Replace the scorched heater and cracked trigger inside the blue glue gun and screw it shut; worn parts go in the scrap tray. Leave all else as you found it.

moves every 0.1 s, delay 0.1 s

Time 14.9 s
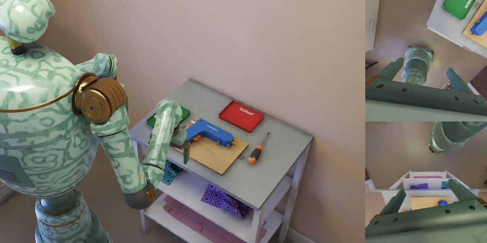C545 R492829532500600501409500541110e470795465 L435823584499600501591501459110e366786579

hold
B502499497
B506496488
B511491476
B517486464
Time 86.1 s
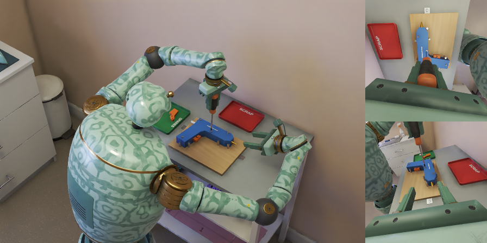C545 R568853576427541554560500580057e571847486 L533836603500600500411500455029e475801640

L500499499500560499500
L501498499500560500500
L501499499500560500500
L500499498500560500500e498494498
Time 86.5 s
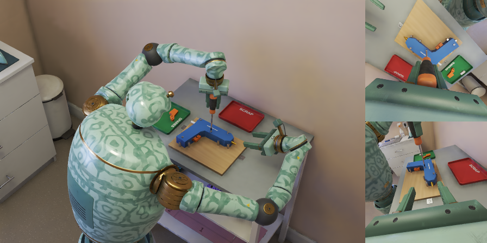C545 R568853576427541554560500580057e571847486 L534836603500600500408499539029e473797639

L500499498500560499500
L500499498500560500500
L499499499500559500500
L499499498499559500500
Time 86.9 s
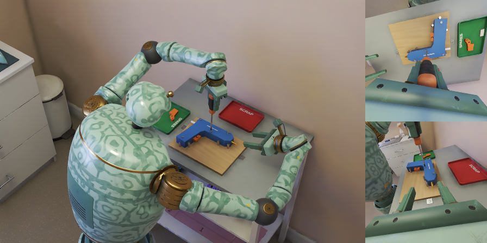C545 R568853576427541554560500580057e571847486 L534836602500600501470499595029e472794638

L499500498499560500500
L498499498500560500500
L498499499500560499500
L498499499499560500500
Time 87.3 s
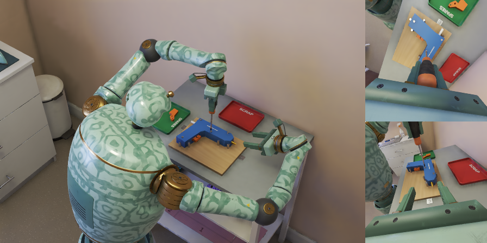C545 R568853576427541554560500580057e571847486 L533836601500600501553499585029e471791638

L498499499499560500500
L498499499500560500500
L498501500500560500500
L498503500500556500500
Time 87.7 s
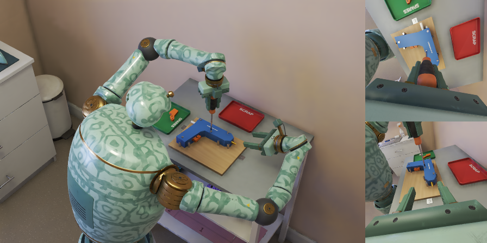C545 R567853576427541554560500580057e571847486 L533836601500600500599500514029e470789637

L498505500500535500500
L499506500500510500500
L500505500500478500500e503508503
L501504500500454501500e504508502
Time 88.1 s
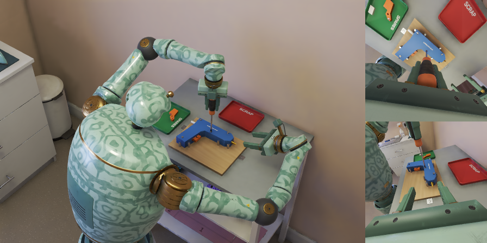C545 R567853576427541554560500580057e571848486 L533837601500600500600500495029e470790638

L501504500500442501500e503507502
L501504500501439500500e504508502
L501504501501439500500
L501504502500439501500
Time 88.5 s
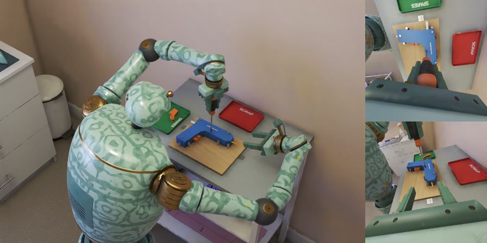C545 R567853576427541554560500580057e571847486 L533837601500600500570500571029e471792638

L501504502500439501500
L500504501501438501500
L500504501501438501500
L500504502501439501500
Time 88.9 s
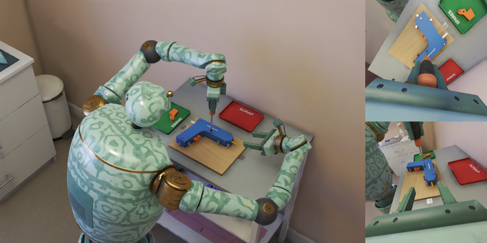C545 R567853576427541554560500580057e571847486 L534837602500600500491500600029e472794639

L499504502500439501500
L499504502500439500500e504513504
L499504502501439500500
L499504501500439501500
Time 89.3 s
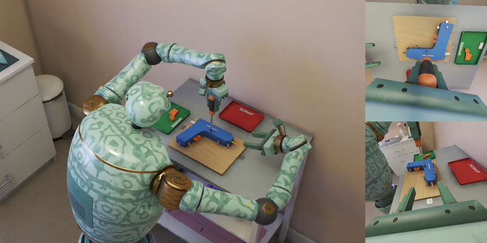C545 R567853576427541554560500580057e571847486 L533837602500600500419500558029e473798640

L499504501500438501500
L498504501500439500500
L498504501500439500500
L498504501500439500500
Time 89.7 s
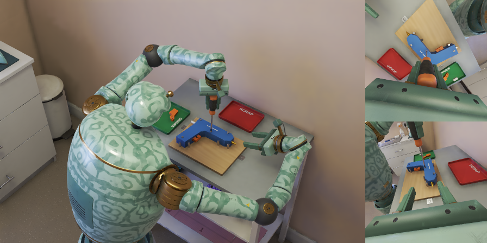C545 R567853576427541554560500580057e571847486 L533837603500600500403500476029e474801641

L499504500500438501500e505516502
L499504500501439501500
L499504500501439500500
L499504500500442500500
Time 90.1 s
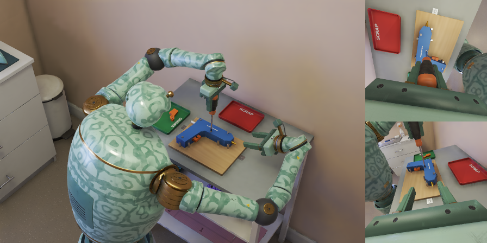C545 R567853576427541554560500580057e571847486 L532837602499600500456500410029e476806641

L500504500500462500500
hold
hold
L500504501
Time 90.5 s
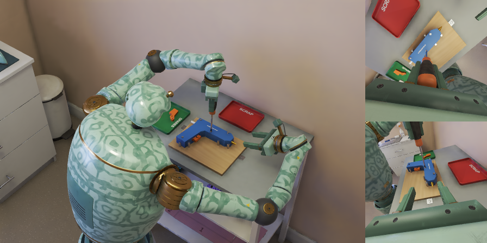C545 R567853576427541554560500580057e571847486 L532837602499600500487500401029e477808641

L500503501
L500499501
L500494500501503500500
L500493501501523499500
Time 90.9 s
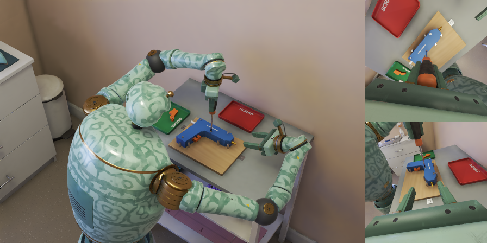C545 R568854576427541554560500580057e571847486 L532836603499600499485499401029e476807641

L500496500501545499500
L500499500500557500500
L501499500500559500500
L501499500500559499500e496492500
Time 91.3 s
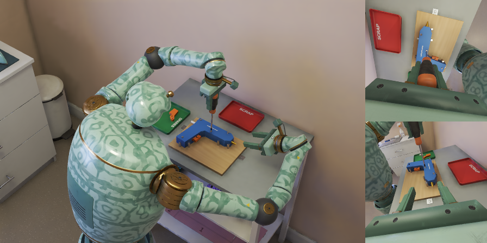C545 R568853576427541554560500580057e571847486 L533836603499600501422500437029e475802640

L501499500500560499500
L501499500500560500500
L501499499500560500500
L500499498500560500500
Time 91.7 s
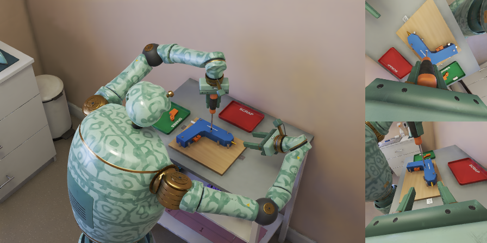C545 R568853576427541554560500580057e571847486 L533836603500600501402500518029e473798640

L500499498500560500500
L500499498499559500500
L500499498499559500500e499495498
L500499499500560500500
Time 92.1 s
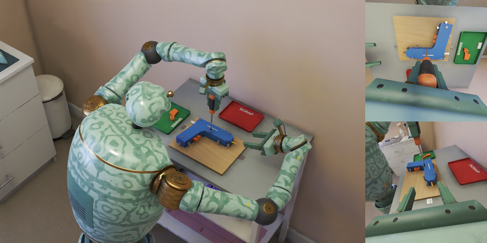C545 R568853576427541554560500580057e571847486 L534835602500600500450500586029e473794639

L499499498500560499500
L498499498500560499500
L498499498499560500500
L498499499500560500500
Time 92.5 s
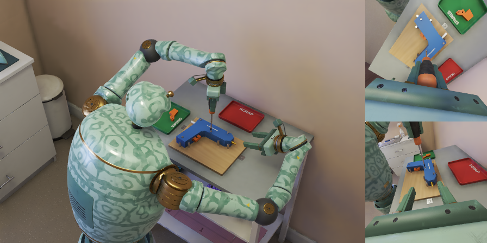C545 R567853576427541554560500580057e571847486 L533835602500600500534500594029e471792638

L499500499500560500500
L498499499500560500500
L498499500499560500500
L498500500499560500500
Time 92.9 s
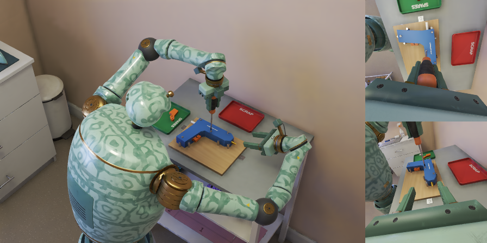C545 R568853576427541554560500580057e571847486 L533835601500600500594500535029e470789637

L498503500500555500500
L498505500500535500500
L498506500500510500500
L500506500501479500500e504509503
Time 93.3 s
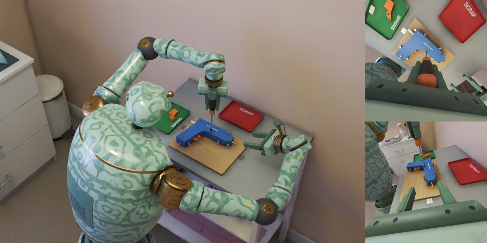C545 R568853576427541554560500580057e571847486 L533837601500600500599500484029e470789638

L501504500501454501500e505508501
L501504500501442501500
L501504501500439501500
L501504501501439501500
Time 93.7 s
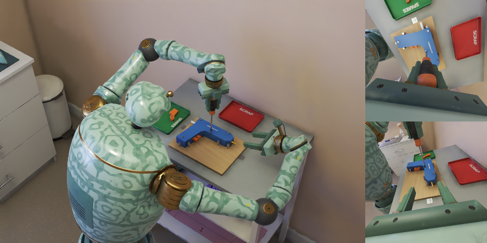C545 R567854576427541554560500580057e571847486 L533837601500600500584500554029e471791638

L501504501501439501500
L500504501501439501500
L500504502500438500500
L500504502500438500500e504511504
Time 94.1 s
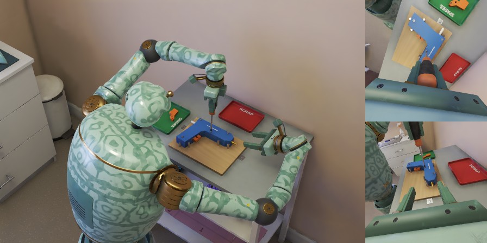C545 R567853576427541554560500580057e571847486 L534837602500600500513500599029e472793639

L500504502500439501500e504512503
L500504501500439501500e504510502
L499504502500439501500e503510503
L498504501501439500500e502511504
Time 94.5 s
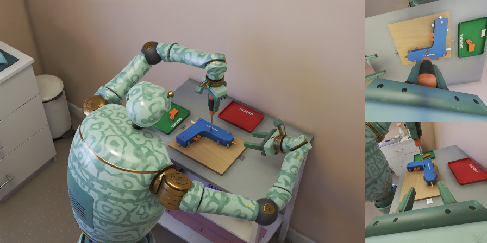C545 R567853576427541554560500580057e571847486 L534837602500600500433500574029e473797640

L499504501500439501500e502512504
L499504501500439501500e503512503
L498504501500438500500
L498504501500438500500
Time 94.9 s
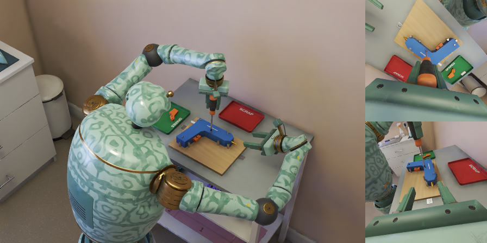C545 R567853576427541554560500580057e571847486 L533837603500600500400500497029e474800641

L499504501500439501500
L499504500500439501500
L499504500501439500500
L499504500501439500500
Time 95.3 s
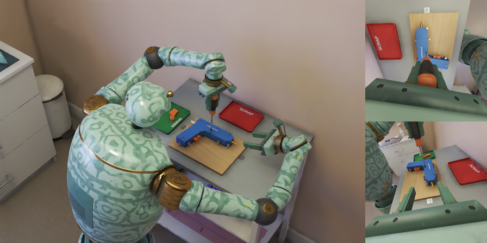C545 R567853576427541554560500580057e571847486 L532837603500600500437500422029e475804641

L499504500501442500500
L499504500501462500500
L500504501
L500504501500496500500
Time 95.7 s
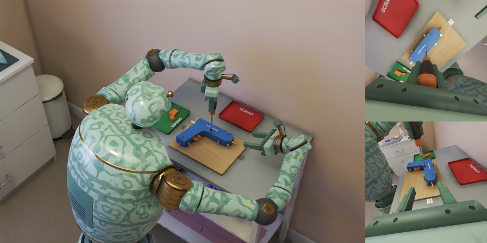C545 R567853576427541554560500580057e571847486 L532837602500600500486500401029e476807641

hold
L500504501501499500500
L500503501
L500499501
L500494501501503500500
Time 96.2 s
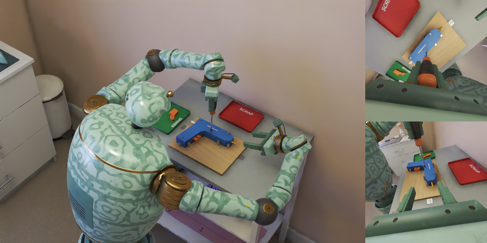C545 R567854576427541554560500580057e571847486 L532837602500600500487499401029e476807641

L501493501501523500500e499493498
L500495501501546499500
L500499500500557500500
L501499500500559500500
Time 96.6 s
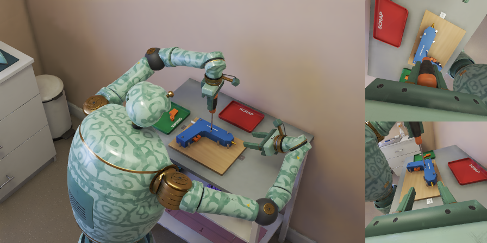C545 R568853576427541554560500580057e571847486 L533835603500600501438500422029e475803641

L501499500500560500500
L501499500500560500500
L501499499499560500500
L501500499499560500500
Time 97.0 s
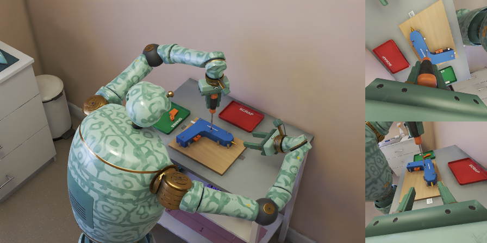C545 R568853576427541554560500580057e571847486 L533835603499600500400499497029e474798640

L500499499500560499500
L500499498500559499500e497494499
L500499498500559499500
L500500498500560500500
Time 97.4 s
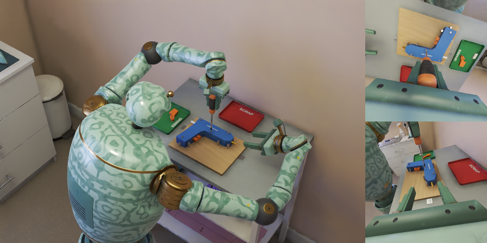C545 R567853576427541554560500580057e571847486 L534835602500600501432500574029e473795639

L500499498500560500500
L499499498499560500500
L498499498499560500500
L498499499500560500500
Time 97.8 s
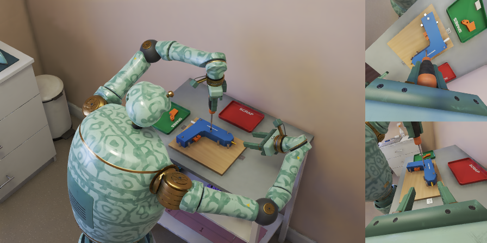C545 R568853576427541554560500580057e571847486 L534835602500600500513500599029e472792638

L498499499500560500500
L499499499500560500500
L498499499499560500500
L498499499499560500500e498499501
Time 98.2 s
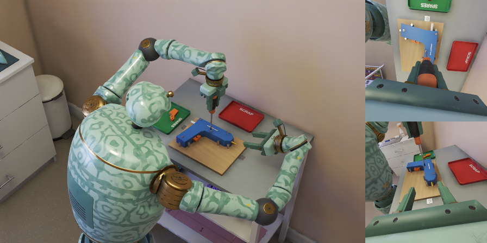C545 R568853576427541554560500580057e571847486 L533835601500600500584500554029e471789637

L498501500500559500500
L498503500500555500500
L498505500500536500500
L499506500500510500500
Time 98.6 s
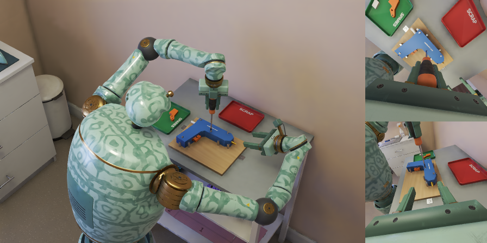C545 R568853576427541554560500580057e571847486 L533836601500600500599500485029e470789638

L500506500500478500500
L500504500501454501500
L501504500501442501500
L501504501501439501500
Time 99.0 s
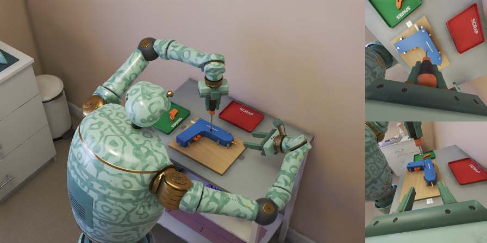C545 R568854576427541554560500580057e571847486 L533837601500600500594500535029e471790638

L501504501500439501500
L501504501500439501500e504510503
L500504501501439501500e504511503
L500504501501439501500
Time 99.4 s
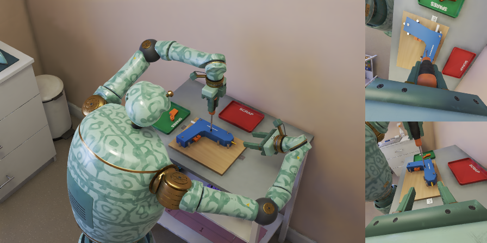C545 R567853576427541554560500580057e571847486 L534837602500600500534500594029e472793638

L500504502500439501500
L500504502500439501500
L499504502501438500500
L499504502501438501500
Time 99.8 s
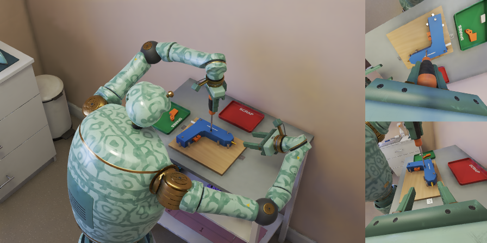C545 R567853576427541554560500580057e571847486 L534837602500600500450500587029e473796639

L499504502500439501500
L499504501500439501500
L498504501501439500500e504515504
L498504501501439500500e503514504
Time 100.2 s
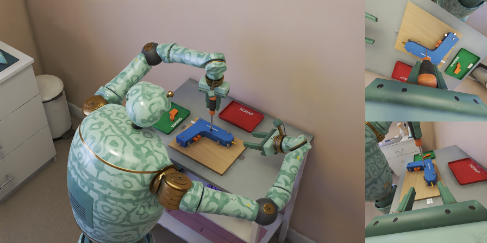C545 R567853576427541554560500580057e571847486 L533837603500600501402500518029e474799640

L499504501500439500500e503512503
L499504501500439500500e503513503
L499504500500438500500
L499504500500438500500
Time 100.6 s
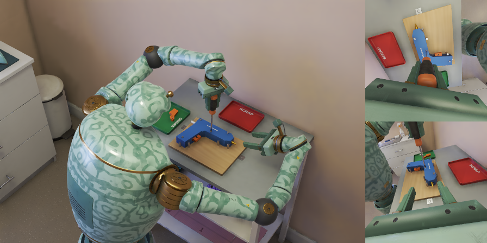C545 R567853576427541554560500580057e571847486 L533837603500600500422500437029e475803641

L499504500501439500500
L499504500501443500500
L500504500501463500500
L500504501500484500500
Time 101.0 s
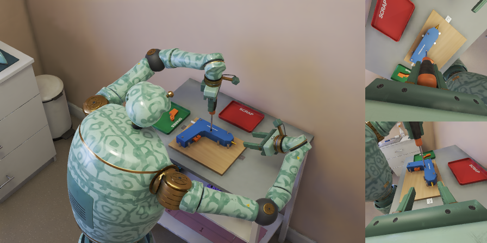C545 R567853576427541554560500580057e571847486 L532837602500600500484500401029e476807641

hold
hold
L500499500
L500494500501503500500
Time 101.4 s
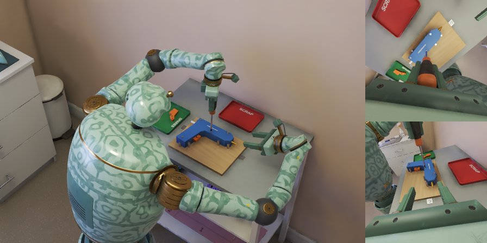C545 R567853576427541554560500580057e571847486 L532837602499600499487499401029e476807641

L501493501501523499500
L500495501501546499500
L500499500500557500500
L501500500500559500500e497492499
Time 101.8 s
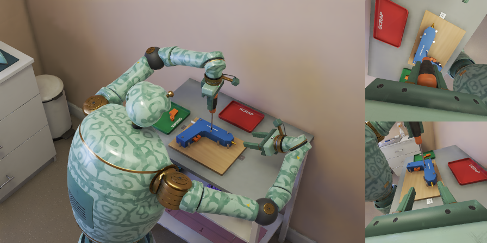C545 R567853576427541554560500580057e571847486 L533835603500600500438500422029e475802641

L501499500500560500500
L500499500500560500500
L501499500500560500500
L501499499499560499500
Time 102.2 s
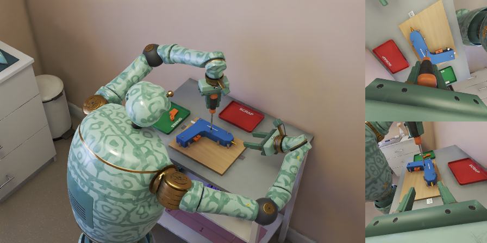C545 R568853576427541554560500580057e571847486 L533835603499600501400499497029e474798640

L501499498499560499500
L500499498500560500500
L500499498500559500500
L500499498500559499500e499496499
